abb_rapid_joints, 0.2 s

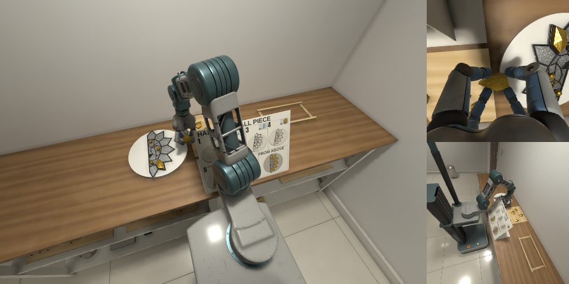R joints -1 -14 21 112 -4 50 -23, 559 107 90, -6 3 -100, 76 65 -3, 43, tips 0 -31 157, 33 0 157, 0 32 157, -32 0 157. Torso joints 576. Base. Camera 12 140 741, 59 -19 -79, -30 -95 0
MoveAbsJ [-0.7,-14.0,21.2,111.8,-3.9,49.9,-22.9], vmax, fine, tool0;
g_MoveTo 43.3;
Set_thumb [0.0,-30.5,157.0];
Set_index [32.7,0.0,156.9];
Set_middle [0.0,31.8,156.7];
Set_ring [-31.9,0.0,156.8];
Set_torso [576.3];
Set_base [0.0,0.0,0.0];

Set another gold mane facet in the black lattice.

MoveAbsJ [-5.2,-12.6,20.7,111.9,-4.7,50.3,-9.7], vmax, fine, tool0;
g_MoveTo 28.3;
Set_thumb [0.0,-27.3,155.8];
Set_index [29.0,0.0,155.3];
Set_middle [0.0,28.6,155.8];
Set_ring [-27.7,0.0,155.6];
